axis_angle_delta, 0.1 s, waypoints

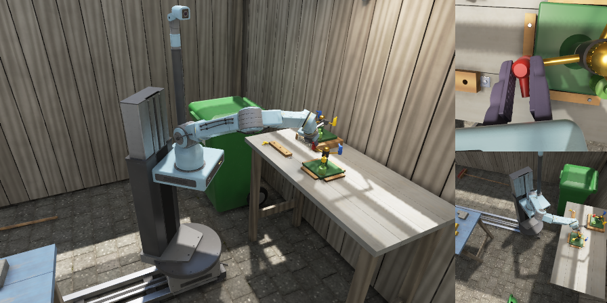R 679 206 130, 31 48 -82, 83 -55 0, 16. Base. Camera 656 -1247 832, -26 84 -48, 96 30 0

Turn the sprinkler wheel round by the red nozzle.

position: -0.1 -0.1 0.0; rotation: 0.61 0.78 0.15 0.1; gripper: 2.6
base: 0.0 0.0 0.0
